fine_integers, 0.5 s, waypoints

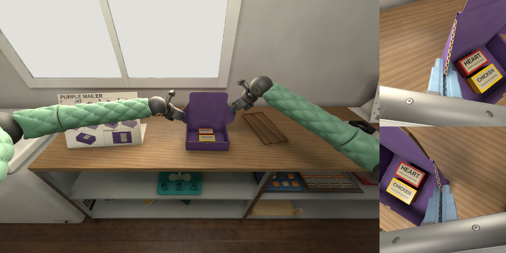R 823 -235 1014, 40 32 -86, 63 -77 1, 2. L 829 36 983, 58 -52 -63, -67 -74 -1, 2. Base. Head 0 40. Camera 149 -1 1479, 76 0 -65, 0 -100 0
82293,-23549,101436,-27077,-9706,-7466,178,82868,3606,98323,24174,-9428,11546,210,0,0,0,-9,6992

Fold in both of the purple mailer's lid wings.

81133,-22152,101284,-29041,-4653,-8518,0,81859,2157,98126,26526,-4973,13167,43,-1,1,-2,18,6990
